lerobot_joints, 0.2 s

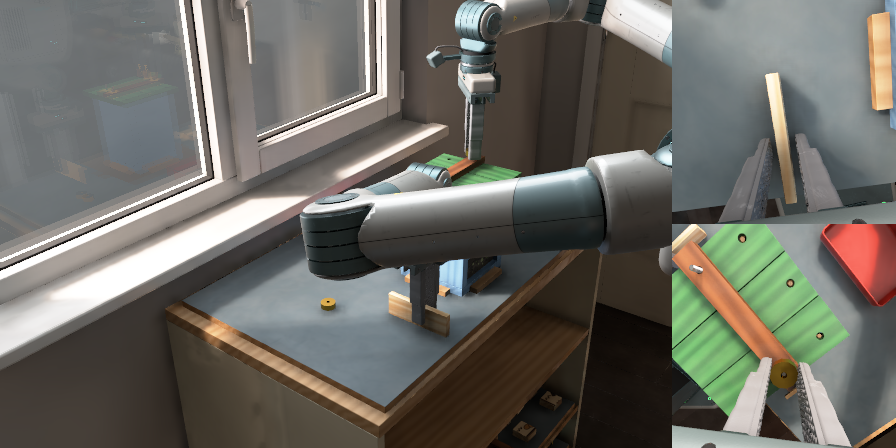R joints 104 38 -95 112 -79 89 -143, 548 -163 264, 0 0 -100, 60 -80 0, 28. L joints 81 33 -101 117 -104 79 -100, 503 117 47, 0 0 -100, -10 -99 0, 27. Torso joints 700. Base. Camera -33 1121 816, 52 -72 -45, -82 -57 -4
{"right_j1.pos": 104.3, "right_j2.pos": 38.0, "right_j3.pos": -95.3, "right_j4.pos": 112.5, "right_j5.pos": -78.5, "right_j6.pos": 88.9, "right_j7.pos": -142.9, "right_grip.pos": 22, "left_j1.pos": 81.3, "left_j2.pos": 32.8, "left_j3.pos": -100.8, "left_j4.pos": 116.7, "left_j5.pos": -104.0, "left_j6.pos": 79.5, "left_j7.pos": -100.0, "left_grip.pos": 21, "t1.pos": 699.7, "forward.pos": 0.0, "left.pos": 0.0, "turn_left.pos": 0.0}

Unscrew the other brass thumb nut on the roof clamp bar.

{"right_j1.pos": 105.8, "right_j2.pos": 37.9, "right_j3.pos": -97.1, "right_j4.pos": 112.5, "right_j5.pos": -77.7, "right_j6.pos": 87.7, "right_j7.pos": -125.0, "right_grip.pos": 34, "left_j1.pos": 81.5, "left_j2.pos": 32.8, "left_j3.pos": -100.7, "left_j4.pos": 116.8, "left_j5.pos": -103.8, "left_j6.pos": 79.5, "left_j7.pos": -99.9, "left_grip.pos": 21, "t1.pos": 698.1, "forward.pos": 0.0, "left.pos": 0.0, "turn_left.pos": 0.0}
